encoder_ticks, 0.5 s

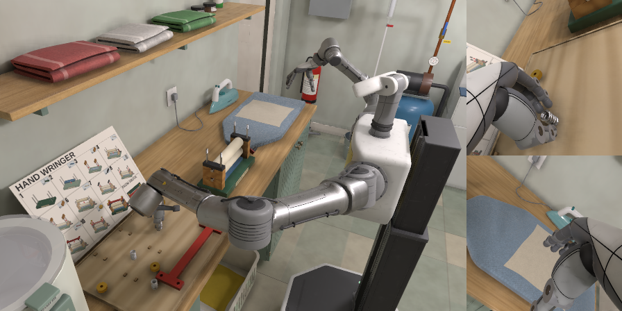R joints -15 83 55 127 91 -94 29, 412 -533 1106, 0 0 -100, 100 0 0, 104, tips 9 -10 133, 25 112 135, 7 113 135, -11 113 131. L joints 79 75 -83 84 130 -50 -50, 694 373 899, 2 -5 -100, -48 88 -5, 27, tips 15 -29 134, 26 -73 135, 7 -73 135, -11 -43 71. Torso joints 624. Base. Camera 164 1111 1747, 28 -79 -54, -93 -35 3
1879,2990,2675,3497,3087,978,2374,104,9,-10,133,25,112,135,7,113,135,-11,113,131,2951,2898,1105,3002,3531,1476,1477,27,15,-29,134,26,-73,135,7,-73,135,-11,-43,71,624,0,0,2048

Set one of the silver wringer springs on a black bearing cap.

1878,2990,2675,3498,3087,978,2374,104,9,-10,133,25,112,135,7,113,135,-11,113,131,2948,2896,1094,3003,3535,1491,1468,30,15,-28,134,26,-73,135,7,-73,135,-11,-43,72,624,0,0,2048
